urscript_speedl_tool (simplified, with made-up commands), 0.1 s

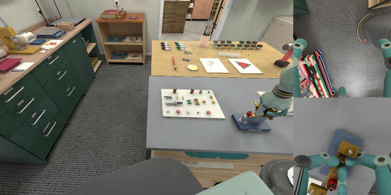R 557 473 367, 24 97 10, -16 14 -98, 14, tips 0 -14 132, 13 7 133, -13 7 133. L -519 169 78, 0 100 0, 95 0 31, 142, tips 0 82 147, 71 -41 147, -71 -41 147. Base. Head -18 45. Camera 567, 0 71 71, 100 0 0

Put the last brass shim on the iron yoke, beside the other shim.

right: speedl(in_tool([0.004, -0.008, -0.067, 0.00, 0.00, 0.00]), a=5)
right: rq_move(229)
right: set_thumb([0.000, 0.000, 0.000])
right: set_index([0.000, 0.000, 0.000])
right: set_middle([0.000, 0.000, 0.000])
left: speedl(in_tool([0.000, 0.000, 0.000, 0.00, 0.00, 0.00]), a=5)
left: rq_move(0)
left: set_thumb([0.000, 0.000, 0.000])
left: set_index([0.000, 0.000, 0.000])
left: set_middle([0.000, 0.000, 0.000])
set_base([0.000, 0.000, 0.00])
set_head([0.00, 0.00])
